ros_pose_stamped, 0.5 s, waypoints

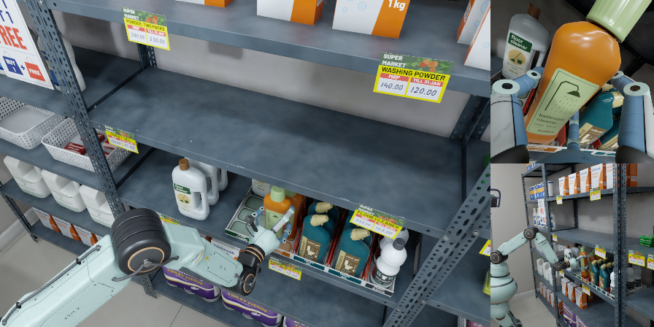R 636 -367 197, 99 -11 2, -11 -99 -1, 91, tips 0 -54 148, 42 32 147, -44 30 147. Base. Camera -35 -556 1071, 66 30 -69, 42 -91 0
pose: {position: {x: 0.6365, y: -0.3674, z: 0.1973}, orientation: {x: 0.698, y: -0.040, z: 0.714, w: 0.037}}
gripper: {position: 0.0907}
thumb: {thumb_x: 0.0000, thumb_y: -0.0540, thumb_z: 0.1480}
index: {index_x: 0.0418, index_y: 0.0317, index_z: 0.1471}
middle: {middle_x: -0.0442, middle_y: 0.0304, middle_z: 0.1467}
base: {forward: 0.0000, left: 0.0000, turn_left: 0.000}

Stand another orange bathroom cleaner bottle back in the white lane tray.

pose: {position: {x: 0.6508, y: -0.3826, z: 0.1768}, orientation: {x: 0.698, y: -0.042, z: 0.714, w: 0.037}}
gripper: {position: 0.0759}
thumb: {thumb_x: 0.0000, thumb_y: -0.0244, thumb_z: 0.1438}
index: {index_x: 0.0326, index_y: 0.0129, index_z: 0.1458}
middle: {middle_x: -0.0326, middle_y: 0.0137, middle_z: 0.1451}
base: {forward: -0.0001, left: 0.0000, turn_left: 0.000}
